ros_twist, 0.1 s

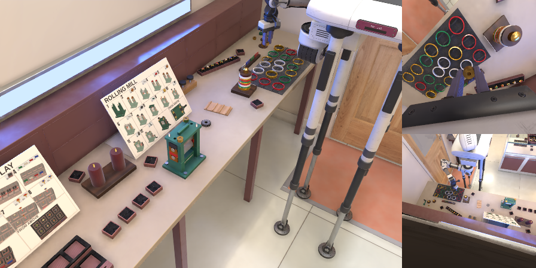R 519 -125 241, 1 -1 -100, 42 91 -1, 23. Base. Camera -190 1481 1110, 43 -61 -66, -82 -58 0

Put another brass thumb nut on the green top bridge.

twist: {linear: {x: -0.026, y: 0.281, z: -0.007}, angular: {x: -0.03, y: 0.05, z: 0.60}}
gripper: {position: 0.000}
cmd_vel: {linear: {x: 0.000, y: 0.000}, angular: {z: 0.00}}
